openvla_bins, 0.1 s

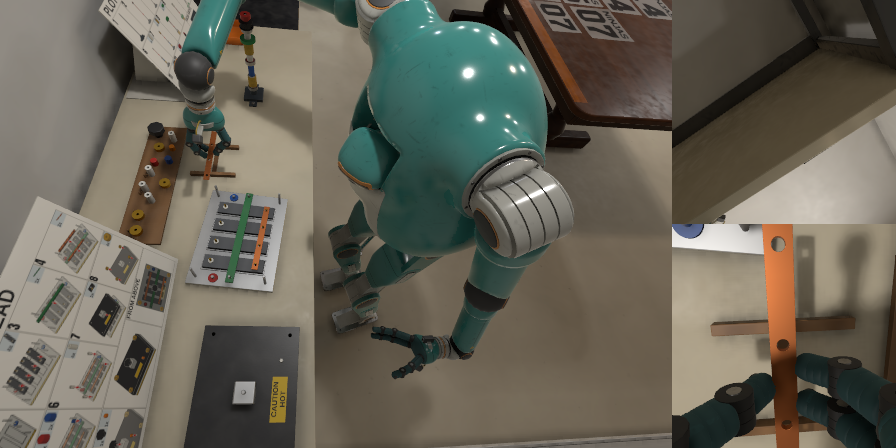R -325 -191 876, -18 49 85, -98 -4 -18, 10, tips 0 -13 145, 12 14 147, -12 14 147. L 134 342 905, -96 -3 -28, 24 42 -88, 126, tips 0 75 145, 12 -74 147, -12 -74 147. Base. Camera 1544, 12 -49 -86

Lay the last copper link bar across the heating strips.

132 141 116 128 129 130 0 128 128 128 128 128 128 128 128 128 128 128 128 128 128 128 255 128 128 128 128 128 128 128 128 128 128 128 128
